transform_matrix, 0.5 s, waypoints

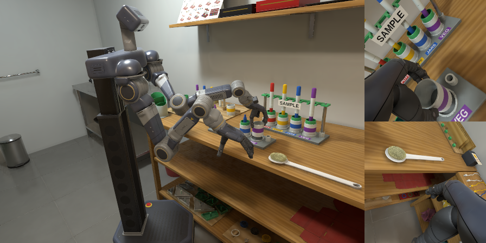R 481 -322 130, 0 0 -100, 100 0 0, 96, tips 15 -12 123, 21 106 124, 4 106 125, -13 107 122, -28 104 102. L 647 30 103, 0 0 -100, -90 -43 1, 51, tips 15 -13 124, 24 -79 125, 7 -79 125, -10 -43 56, -22 -42 51. Base. Camera 389 -1161 602, -11 93 -36, 99 8 -9
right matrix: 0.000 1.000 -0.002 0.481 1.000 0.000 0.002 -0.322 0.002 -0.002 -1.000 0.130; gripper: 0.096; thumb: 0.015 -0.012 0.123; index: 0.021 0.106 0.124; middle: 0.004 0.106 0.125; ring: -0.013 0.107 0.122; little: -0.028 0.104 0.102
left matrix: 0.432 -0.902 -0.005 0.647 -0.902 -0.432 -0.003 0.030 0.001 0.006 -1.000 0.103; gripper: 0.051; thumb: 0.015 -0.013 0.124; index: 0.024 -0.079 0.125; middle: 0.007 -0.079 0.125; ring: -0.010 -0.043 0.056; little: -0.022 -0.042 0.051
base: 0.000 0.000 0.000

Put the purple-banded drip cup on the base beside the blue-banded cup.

right matrix: 0.000 1.000 -0.001 0.481 1.000 0.000 0.001 -0.322 0.001 -0.001 -1.000 0.130
left matrix: 0.432 -0.902 0.006 0.644 -0.902 -0.432 -0.013 0.031 0.015 0.000 -1.000 0.085; gripper: 0.036; thumb: 0.016 -0.031 0.122; index: 0.023 -0.070 0.124; middle: 0.006 -0.069 0.123; little: -0.021 -0.041 0.051
